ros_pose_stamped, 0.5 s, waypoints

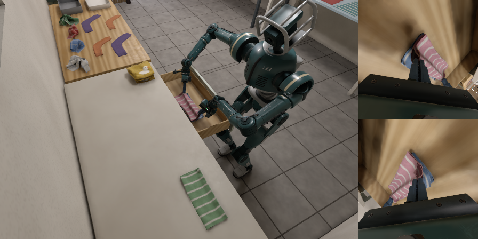R 371 -380 765, 29 45 -85, -45 -72 -53, 2. L 372 -136 766, 29 -46 -84, 46 -71 54, 3. Base. Camera 949 682 1879, -29 -57 -77, -90 44 1
right_pose: {position: {x: 0.3708, y: -0.3801, z: 0.7646}, orientation: {x: -0.923, y: 0.268, z: -0.081, w: 0.265}}
right_gripper: {position: 0.0023}
left_pose: {position: {x: 0.3724, y: -0.1356, z: 0.7660}, orientation: {x: 0.921, y: 0.270, z: 0.078, w: 0.271}}
left_gripper: {position: 0.0031}
base: {forward: 0.0000, left: 0.0000, turn_left: 0.000}

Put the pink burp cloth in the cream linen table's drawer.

right_pose: {position: {x: 0.3603, y: -0.3799, z: 0.7516}, orientation: {x: -0.920, y: 0.267, z: -0.081, w: 0.276}}
right_gripper: {position: 0.0015}
left_pose: {position: {x: 0.3621, y: -0.1346, z: 0.7530}, orientation: {x: 0.917, y: 0.269, z: 0.081, w: 0.282}}
left_gripper: {position: 0.0028}
